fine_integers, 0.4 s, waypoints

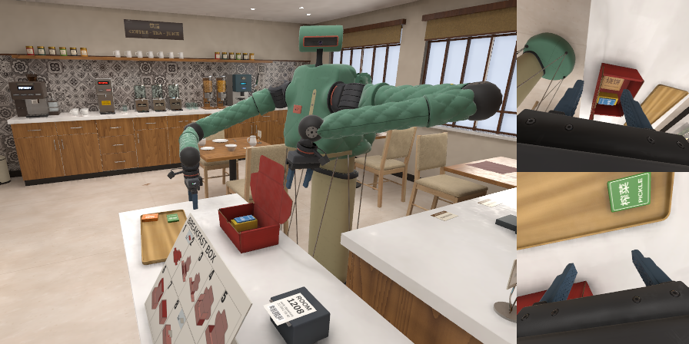R 747 -98 952, -1 0 -100, -31 -95 0, 89. L 582 366 1125, 3 -22 -97, 96 -26 9, 60. Base. Camera 1375 1090 1499, -62 -73 -29, -76 65 0
74661,-9795,95187,-31015,4963,120,8915,58216,36635,112520,23389,17776,-1620,6020,0,0,0

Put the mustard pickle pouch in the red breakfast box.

79930,-17783,92886,-31027,5298,54,9666,58269,36718,112455,23387,17775,-1619,6020,3,6,4
